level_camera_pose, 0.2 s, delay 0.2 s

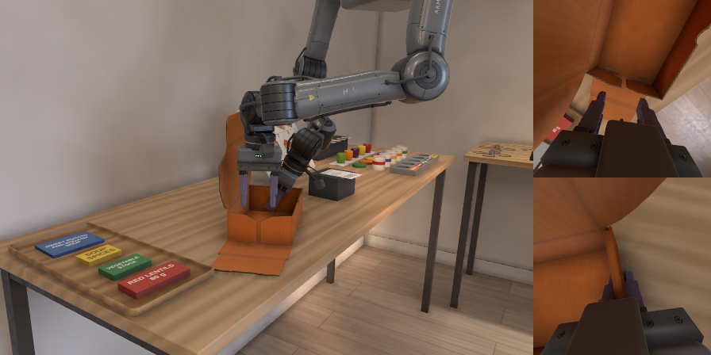R 19 379 1191, -45 88 13, 19 -4 98, 15. L -14 288 939, -1 100 2, 100 1 0, 55. Base. Camera 402, 0 24 97, 100 -2 0
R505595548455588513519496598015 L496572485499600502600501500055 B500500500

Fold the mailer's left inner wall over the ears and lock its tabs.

R504596549452586515520494598010 L495572478500600502596499528055
